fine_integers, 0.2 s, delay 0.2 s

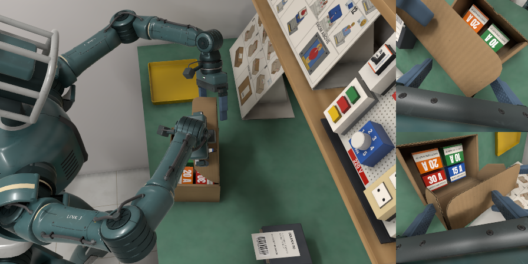R 487 -16 1034, 24 55 -80, 6 82 58, 110. L 538 112 1025, 0 -44 -90, -33 85 -41, 110. Base. Camera 344 -842 1946, 11 69 -72, 99 -15 0
48703,-1589,103447,1926,27866,8723,11000,53845,11201,102547,5025,-29459,6798,11000,0,0,0

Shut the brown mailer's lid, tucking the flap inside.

48531,-1378,103401,1997,27781,8926,11000,53759,11054,102637,4972,-29446,6939,11000,0,-3,2
